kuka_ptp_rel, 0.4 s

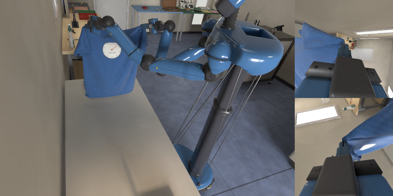R joints -19 47 140 -47 -108 84, 547 -218 666, 87 -44 -24, -22 9 -97, 2. L joints -13 76 54 19 -62 52, 875 -27 663, 81 -48 -35, 9 -49 87, 3. Torso joints 755. Base. Camera 301 1136 1061, 9 -80 -60, -98 -18 10

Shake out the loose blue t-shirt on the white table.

R: PTP_REL {A1 -2.27, A2 -3.28, A3 1.50, A4 -0.47, A5 -2.46, A6 2.72}
R: GRIP(0.7)
L: PTP_REL {A1 1.54, A2 -4.37, A3 5.16, A4 1.57, A5 -2.95, A6 -1.38}
L: GRIP(0.0)
